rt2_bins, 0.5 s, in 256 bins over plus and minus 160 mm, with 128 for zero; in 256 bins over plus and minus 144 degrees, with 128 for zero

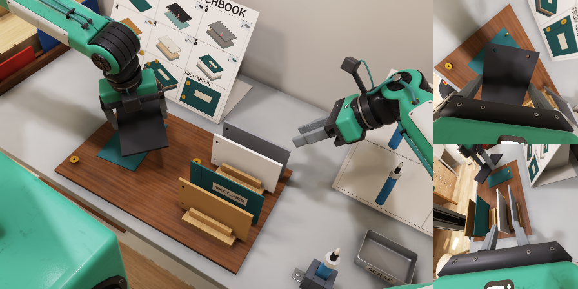R 605 -192 188, -25 66 -71, 97 13 -23, 36. L 486 139 127, 18 -3 -98, 72 -67 15, 100. Base. Camera 44 -311 771, 57 32 -76, 56 -83 7

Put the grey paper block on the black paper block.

0 132 116 107 131 118 125 171 129 152 96 130 134 105 46 128 128 128
